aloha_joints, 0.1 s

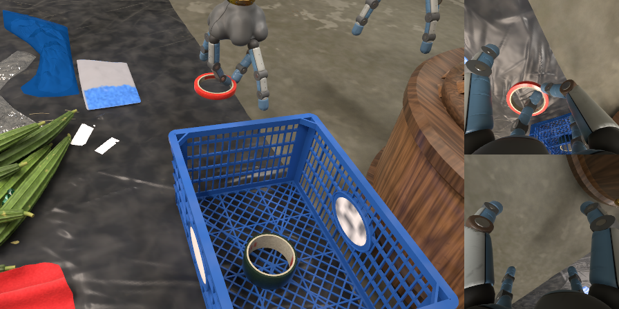R joints -26 3 -5 88 0 -91 -60, 497 0 231, 0 0 -100, 0 100 0, 195, tips 0 -110 179, 109 0 179, 0 109 179, -109 0 179. L joints -1 3 24 73 -2 -75 83, 511 411 125, 1 1 -100, 28 -96 0, 3, tips 0 11 177, 115 0 177, 0 -11 177, -117 0 177. Torso joints 13. Camera -222 719 595, 68 -31 -66, -34 -94 9
[-0.014, 0.060, 0.421, 1.278, -0.027, -1.315, 1.455, 0.01, 0.000, 0.011, 0.177, 0.115, 0.000, 0.177, 0.000, -0.011, 0.177, -0.117, 0.000, 0.177, -0.449, 0.058, -0.081, 1.536, 0.004, -1.593, -1.041, 1.00, 0.000, -0.110, 0.179, 0.109, 0.000, 0.179, 0.000, 0.109, 0.179, -0.109, 0.000, 0.179, 0.013]

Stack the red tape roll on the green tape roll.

[-0.023, -0.038, 0.413, 1.474, 0.011, -1.434, 1.481, 0.00, 0.000, -0.014, 0.159, 0.115, 0.000, 0.177, 0.000, 0.026, 0.148, -0.117, 0.000, 0.177, -0.449, 0.058, -0.081, 1.535, 0.004, -1.593, -1.040, 1.00, 0.000, -0.110, 0.179, 0.109, 0.000, 0.179, 0.000, 0.109, 0.179, -0.109, 0.000, 0.179, 0.013]
